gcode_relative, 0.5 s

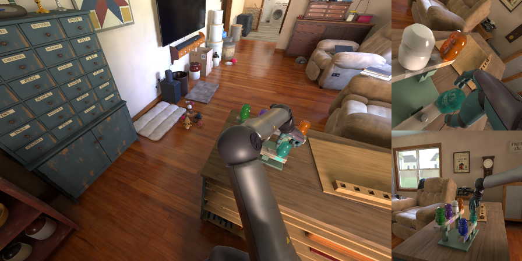R 661 -14 160, 1 -1 -100, 43 -90 1, 67, tips 14 5 124, 24 87 125, 7 88 125, -10 42 59, -22 40 54. Base. Camera 18 189 735, 66 30 -69, 41 -91 0

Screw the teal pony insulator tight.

G91 G1 X0.2 Y0.5 Z6.2 A0.0 B0.0 C0.0 S74.2
M100 (thumb) 0.8 -6.5 -0.3
M100 (index) 0.8 6.2 0.2
M100 (middle) 0.2 7.9 -0.1
M100 (ring) 0.2 -1.0 4.9
M100 (little) -0.1 0.2 2.4
